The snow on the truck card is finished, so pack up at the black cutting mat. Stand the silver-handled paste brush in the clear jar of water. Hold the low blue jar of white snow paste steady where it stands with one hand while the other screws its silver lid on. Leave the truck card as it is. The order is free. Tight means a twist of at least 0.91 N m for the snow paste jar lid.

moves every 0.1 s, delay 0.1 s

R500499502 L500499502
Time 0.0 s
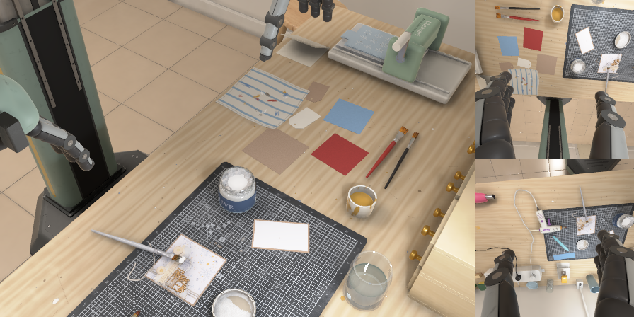C547 R441606336499600500558500581126t500425645i523574647m500574647r477574647e375519370 L524609422500600500442500419126t500576645i523426647m500426647r477426647e506522496

R500501502 L500501502
R499507502e503508500 L500507502e499509497
R499514501e503517500 L499515502e499518497
R500521501e503523499 L499522501e500524497
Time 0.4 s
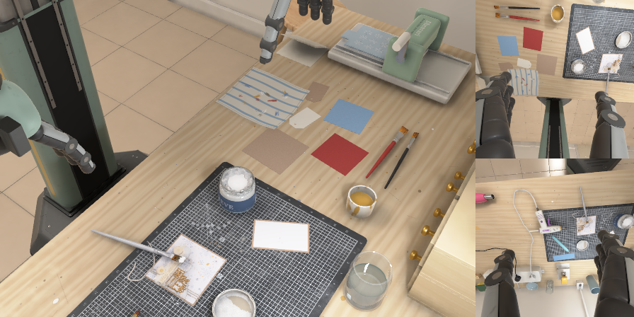C547 R440609336499600500558500581126t500425645i523574647m500574647r477574647e375520370 L524611422500600500442500419126t500576645i523426647m500426647r477426647e506523495

R500525501e503523498 L500525501e502525497
R500523502e503522498 L500524502e501524498
R500519502e503521500 L499520502e500522498
R500518502e503520500 L499519502e499521498
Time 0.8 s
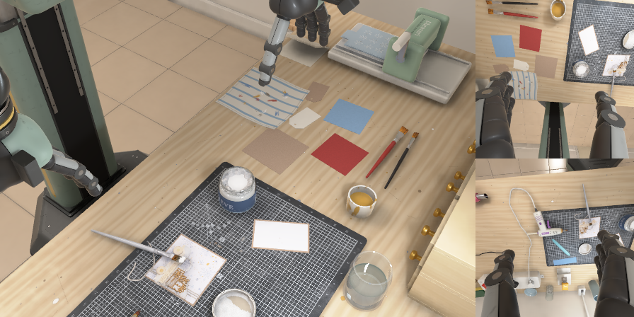C547 R441619336499600501559500581126t500425645i523574647m500574647r477574647e375530370 L524622422500600500442500419126t500576645i523426647m500426647r477426647e506533495

R499519502e503521500 L499519502e499522497
R499520501e503522499 L500520502e499523497
R500520501e503522500 L500520501e499522497
R500518502e503521500 L500519501e499522498
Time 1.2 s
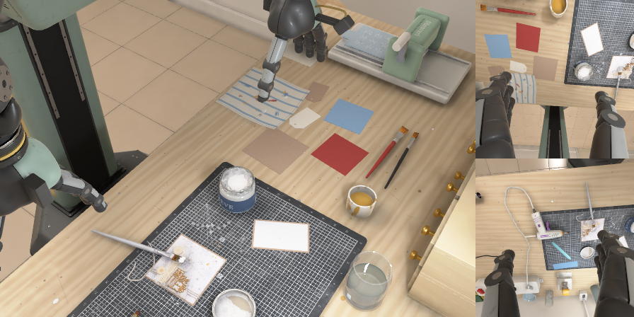C547 R440628336499600500559500581126t500425645i523574647m500574647r477574647e375539370 L524631422500600500442500419126t500576645i523426647m500426647r477426647e506542495

R500514502e503519501 L500515502e498520498
R500508502e504513502 L499508502e497514498
hold
hold
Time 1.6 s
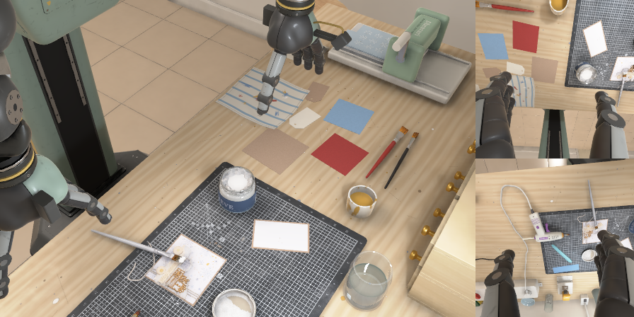C547 R441634336499600500558500581126t500425645i523574647m500574647r477574647e375547370 L524636422500600500442500419126t500576645i523426647m500426647r477426647e506549495

hold
R499500501
hold
Ri500502499r500502499
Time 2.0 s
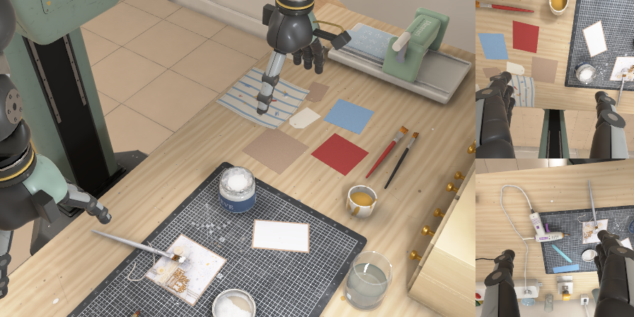C547 R441634336499600500559500581126t500425645i523574647m500574647r477574647e375547370 L524636422500600500442500419126t500576645i523426647m500426647r477426647e505549495

Ri500510496r500510496 L500500502
Ri500517491r500517491
Ri500515492r500515492
Ri500516490r500516490
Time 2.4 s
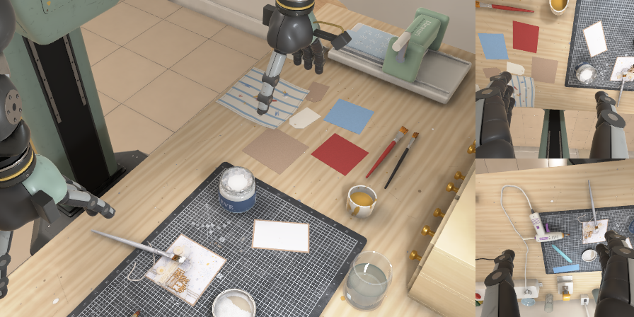C547 R440634336499600500559500581126t500425645i523585641m500574647r477585641e375547370 L524636422500600500442500419126t500576645i523426647m500426647r477426647e505549495

Ri500515489r500515489
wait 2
Ri500504496r500504496
R500499502
Re505494504
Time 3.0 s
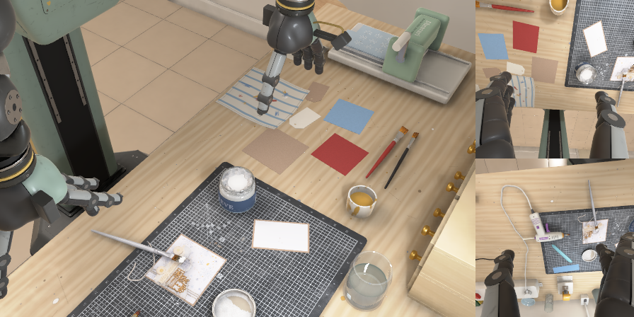C547 R441634336499600500559500581126t500424645i523600632m500574647r477600632e375547370 L524636422500600500442500419126t500576645i523426647m500426647r477426647e505549495

Re507490508
R500498502500500498500t500502500i500503498m500498500r500503498 L500499502499499501500t500497500i500503500m500503500r500503500
R499497503503498491500t500506500m500494500 L501499502498496504500t500494500i500506500m500506500r500506500
R497496504506497483500t500509500m500491500 L501500503497494506500t500491500i500509500m500509500r500509500
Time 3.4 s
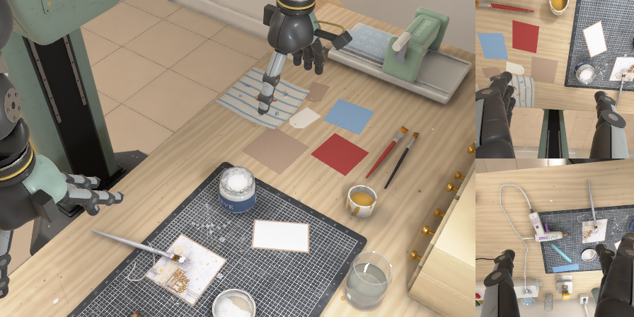C547 R441634336501600501558498581126t500426645i523601631m500572647r477601631e375544373 L524636422499600499443499418126t500574645i523428647m500428647r477428647e506550496

R496493506509497477500t500510500m500490500 L500501503497494506500t500490500i500510500m500510500r500510500
R497490509510496473500t500510500m500490500 L500501503497494506500t500490500i500510500m500510500r500510500
R499489512511495471500t500508500m500496500 L502501503497494506500t500492500i500504500m500504500r500504500
R500490514512496471500m500496499 L502500503497495505500i500504500m500504500r500504500
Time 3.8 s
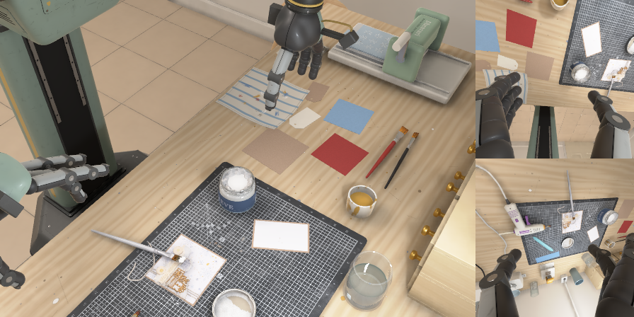C547 R440631339536592516547467582105t500437646i523602629m500560647r477602629e352556368 L524637422490599494451490413105t500563645i523440647m500440647r477440647e510552500

R502491514512496472500t500499501i500499501m500493501r500499501 L501500503498496505500t500500501
R504492516512496471500t500495499i500501500m500501499r500501500 L501501503499496505500t500505500i500499500m500499500r500499500
R507493517513496471500t500499499m500500499 L502501503499496504500t500501499i500501500m500501500r500501500
R513496518513496472500t500504499m500501500 L501501503498496504500t500497499i500500499m500500499r500500499
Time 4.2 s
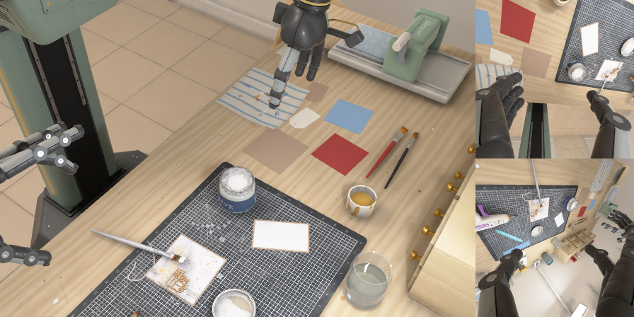C547 R443627346568565535522437575102t500437646i523603629m500557647r477603629e333587366 L525637423483598491458484411104t500563646i523441647m500441647r477441647e514555503

R524501519513497475500t500513501i500498502m500481501r500498502 L501501503498496505500t500487501i500507501m500507501r500507501
R533506519511499481500t500502500i500499501m500500501r500499501 L502501503498496505500t500498500i500501500m500501500r500501500
R533511513505501493500t500500499i500501499m500503500r500501499 L501500503499497504500i500499500m500499500r500499500
R530514507500502504500t500497499i500501499m500509499r500501499e515494490 L500499503499498503500t500503499i500498499m500498499r500498499
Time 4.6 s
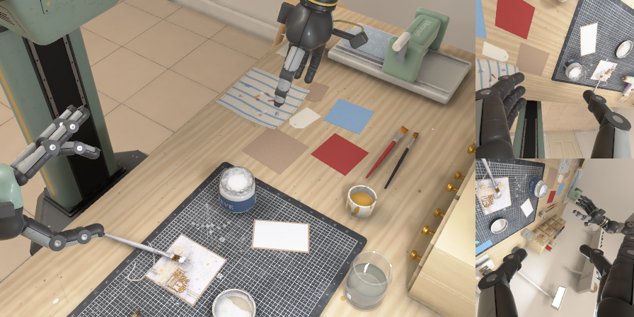C547 R455627353582533546497422562089t500444646i523602630m500551648r477602630e334619367 L525638424478597487465479409094t500556646i523445647m500445647r477445647e517557506

R527515503498503509500e519488487 L499499502499498502500
R525515501498504510500e524495486 L500500502499498502500
R523516498497505513500i500502498r500502498
R521516498495505515500 L500500501500499501500
